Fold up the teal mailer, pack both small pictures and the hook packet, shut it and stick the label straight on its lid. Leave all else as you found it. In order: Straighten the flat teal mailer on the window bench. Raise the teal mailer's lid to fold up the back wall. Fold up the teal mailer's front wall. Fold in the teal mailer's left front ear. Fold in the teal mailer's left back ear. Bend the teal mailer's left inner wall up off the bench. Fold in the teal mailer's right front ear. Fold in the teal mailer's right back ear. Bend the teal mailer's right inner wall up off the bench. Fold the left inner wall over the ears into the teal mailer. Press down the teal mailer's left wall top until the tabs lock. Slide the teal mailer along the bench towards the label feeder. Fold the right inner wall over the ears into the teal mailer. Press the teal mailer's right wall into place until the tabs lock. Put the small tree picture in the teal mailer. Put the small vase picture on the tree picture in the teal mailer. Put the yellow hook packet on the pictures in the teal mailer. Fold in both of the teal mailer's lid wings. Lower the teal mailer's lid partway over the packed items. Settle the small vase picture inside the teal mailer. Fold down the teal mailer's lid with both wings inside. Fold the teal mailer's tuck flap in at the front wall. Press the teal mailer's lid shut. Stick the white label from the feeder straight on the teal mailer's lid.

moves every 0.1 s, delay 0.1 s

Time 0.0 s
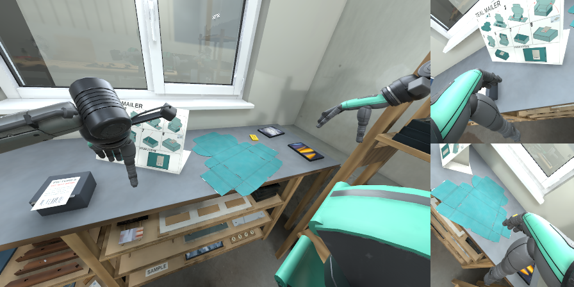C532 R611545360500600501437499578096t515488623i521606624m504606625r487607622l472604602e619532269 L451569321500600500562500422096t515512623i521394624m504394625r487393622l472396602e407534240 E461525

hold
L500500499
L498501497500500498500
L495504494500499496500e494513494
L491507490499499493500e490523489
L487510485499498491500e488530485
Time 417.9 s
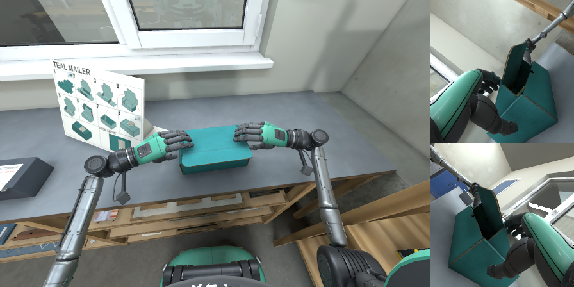C550 R528597335427561531433427484077t515501624i521593625m504593625r488593622l472594608e572602247 L473597325560562551432572492077t515500624i522408626m504407626r487406622l473405607e423602221 E496540

R499512495504505497500e502502484 L495487505485490503500r500492499l499493496e489495505
R499513495504505498500e505501483 L502490504486488505500i500495498e491496503
R500512495505505498500e506501483 L506492504487487506500
R499510496504504498500e504501486 L507493504488487506500r500499500
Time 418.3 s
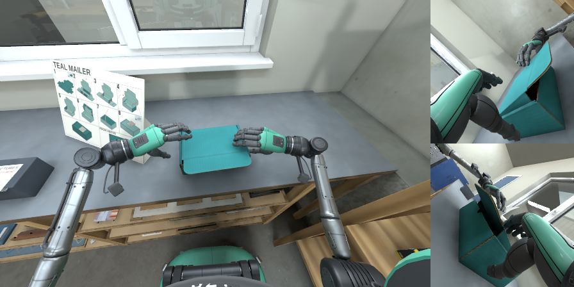C550 R528602333431561539430430485076t515501624i521592625m504593625r488593622l472594608e573603241 L471593327551574544431566470096t515512623i521398626m504394626r487394621l473398604e418600223 E496540

L507494504488487507500i500496499
L508494504488487507500
Ri501499501 L509494504487487507500
L510495504488486506500
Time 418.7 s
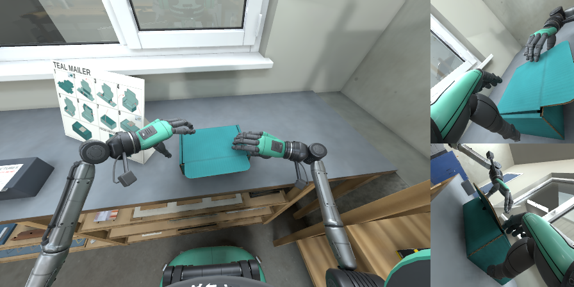C550 R528604333433561543428432485076t515501624i521592625m504593625r488593622l472594608e574603237 L473591328536585538433552447096t515512623i521395625m504394626r487393621l473398604e417600228 E496540

L510495504488486506500
R500501500i501498500 L512496503488486506500
L514495502488486507500
L520496499489485506500
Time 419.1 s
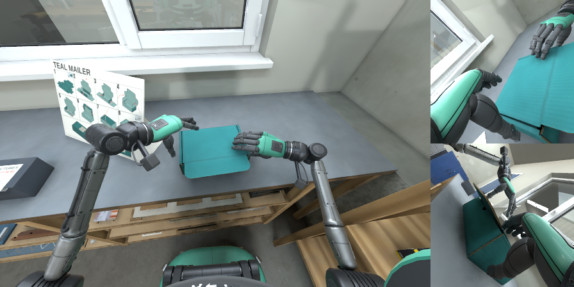C550 R528604333433561543428432485076t515501624i521593626m504593625r488593622l472594608e574603237 L477589329521594528442535427096t515512623i521394624m504394626r487393621l473398604e422600237 E496540

L527497496490485506500
R500500500i500498500 L535499491491484505500e521496527
L542500488492483504500e518493529
L545504486494482503500e513490530
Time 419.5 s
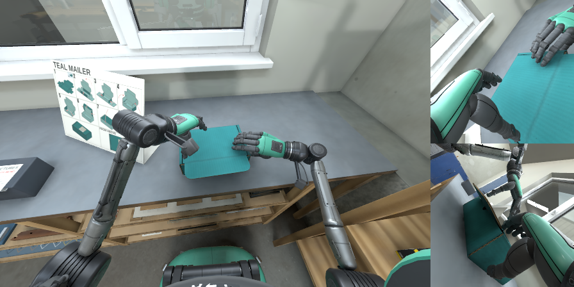C550 R528604333433561543428432485076t515501624i521592625m504593625r488593622l472594608e574603237 L487588327509598517457519412096t515512623i521394624m504394626r487393621l473398604e430599248 E496540

L545507485497482501500e512488529
L535508488499485501500e509489523
L519505493500491500500e506494512
Le502498504
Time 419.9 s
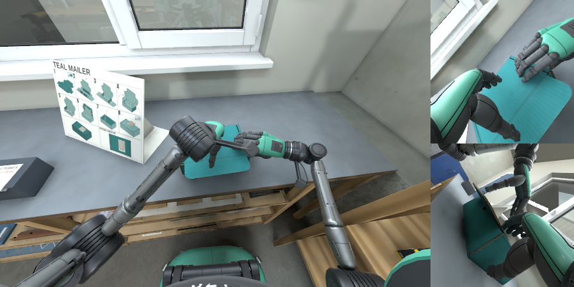C550 R528604333433561543428432485076t515501624i521592625m504593625r488593622l472594608e574603237 L504591322502599513479513403096t515512623i521394624m504394626r487393621l473398604e435595260 E496540

hold
hold
hold
hold
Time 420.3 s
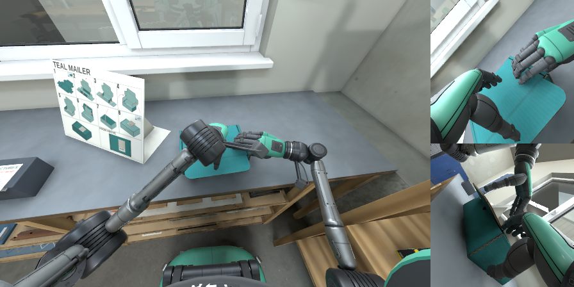C550 R528604333433561543428432485076t515501624i521592625m504593625r488593622l472594608e574603237 L505591321502599513482513402096t515512623i521394624m504394626r487393621l473398604e436595261 E496540

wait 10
Ri500499501
hold
hold
hold
hold
hold
hold
Ri500498499
hold
hold
Ri501498500
hold
hold
hold
hold
hold
Ri500499501
hold
hold
hold
Ri500498500
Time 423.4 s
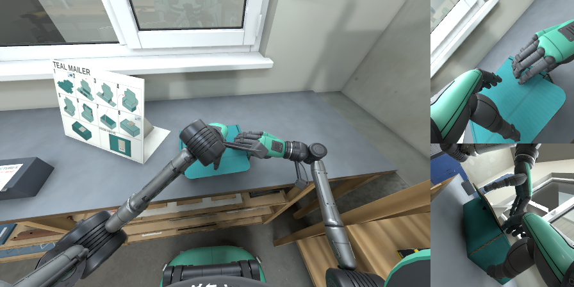C550 R528604333433561543428432485076t515501624i521592625m504593625r488593622l472594608e574603237 L505591321502599513482513402096t515512623i521394624m504394626r487393621l473398604e436595261 E496540

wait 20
L500505500498500500500e497498501
L500511500497501500500e493497502
L500514500497501501500e492497502
R501498501499500500500t500498500i500501500m500502500r500502500l500502499 L500512500497500501500e493497503
R506489508493501498500 L499507501
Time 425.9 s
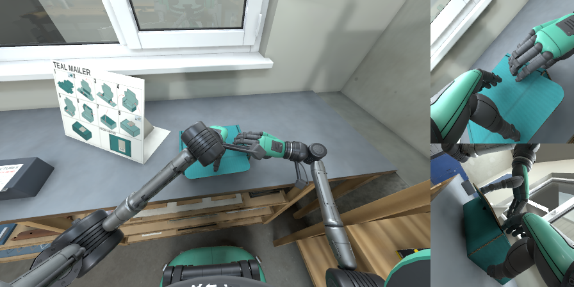C550 R528604333433561543428432485076t515501624i521592625m504593625r488593622l472594608e574603237 L505595321502600510481510402096t515512623i521394624m504394626r487393621l473398604e434594261 E496540

R511481516486501495500i500502500
R508478523483502492500 L500501500
R502481526483503490500
R496484528485504488500
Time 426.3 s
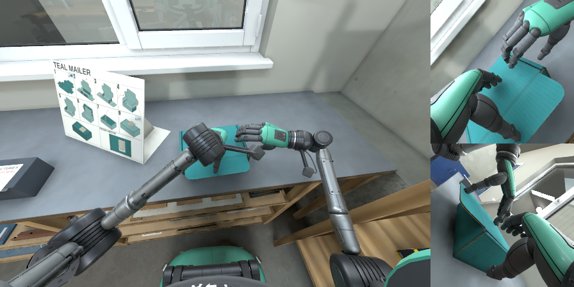C550 R531599338438571533424435496080t515499624i521594626m504594625r488595622l473593608e579600246 L505597321501600508482508402096t515512623i521394624m504394626r487393621l473398604e433593262 E496540

R493485529485504488500
R490485531486504487500
R487487533487502487500
R477492537490497488500
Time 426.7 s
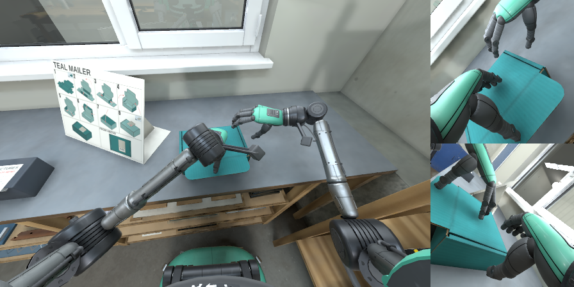C550 R529593349453586519415450514080t515499624i521594626m504594625r488595622l473593608e582593263 L505597321501600508482508402096t515512623i521394624m504394626r487393621l473398604e433593262 E496540

R467498540494492490500
R459504539499488493500
R457508534502486496500
R466512518503487498500
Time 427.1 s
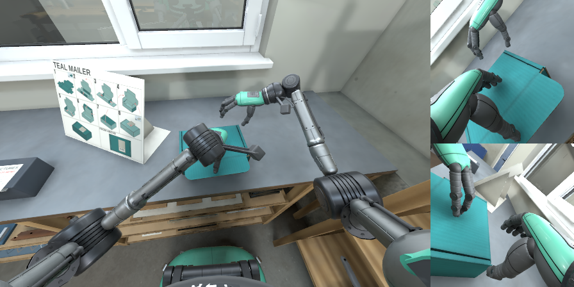C550 R518592365465593506407464510080t515499624i521594626m504594625r488595622l473593608e573579284 L505597321501600508482508402096t515512623i521394624m504394626r487393621l473398604e433593262 E496540

R477514502502491499500
R483517494501494500500
R485516493501494501500
R484516493501494501500 L500502498504500499500
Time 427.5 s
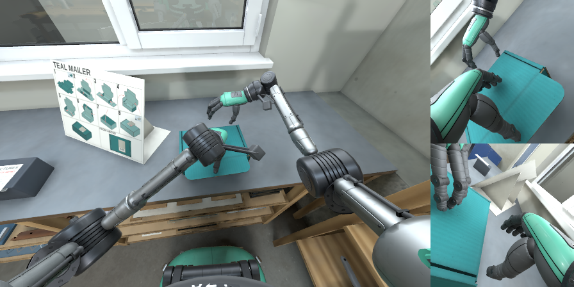C550 R507598368466594503406466497080t515499624i521594626m504594625r488595622l473593608e563572291 L505597321501600508482508402096t515512623i521394624m504394626r487393621l473398604e433593262 E496540

R485516492500494500500 L500504496509500498500
R488514488500496500500 L500505495511500498500
R492511486 L499505495511500498500t501500499
R497507490500499500500 L500505496
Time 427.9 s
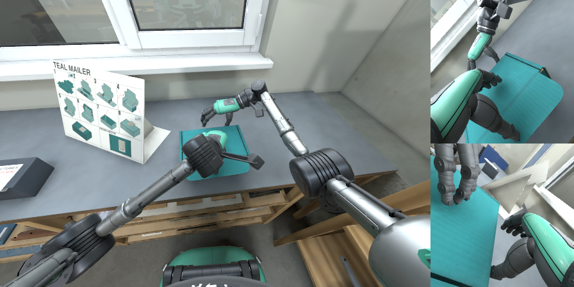C550 R501604365466594501407466489080t515499624i521594626m504594625r488595622l473593608e560574291 L505597320503598517482517403096t514512623i521394624m504394626r487393621l473398604e430595258 E496540

R499503496 L500504498504501499500
Lt501498501
L499503501501500500500t502496501
Lt501495502
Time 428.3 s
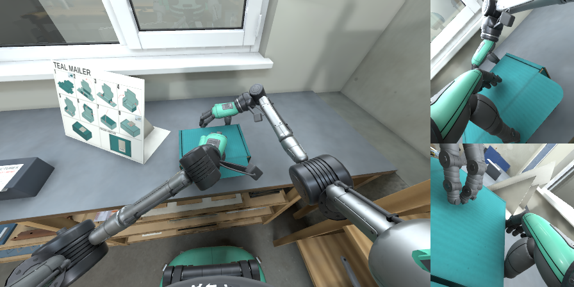C550 R500606362466594500407466488080t515499624i521594626m504594625r488595622l473593608e560576289 L505598319505597523481523405096t515513622i521394624m504394626r487393621l473398604e427595256 E496540

Lt501493502
hold
Rt500500501
Lt501495501
Lt501496501
